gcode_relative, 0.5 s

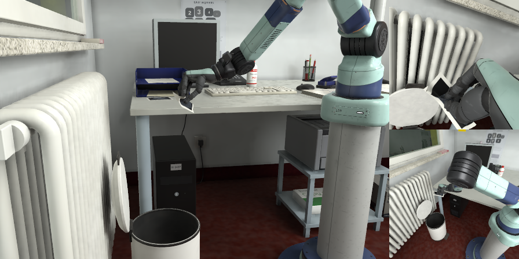R 418 -467 786, 50 -21 -84, 26 -89 38, 0, tips 16 34 124, 21 46 124, 6 45 124, -12 47 122, -28 49 109. Camera 1298 220 960, -78 -57 -24, -59 81 0

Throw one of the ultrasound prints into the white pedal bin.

G91 G1 X75.3 Y14.3 Z-90.9 A-3.6 B-3.2 C4.0 S0.0
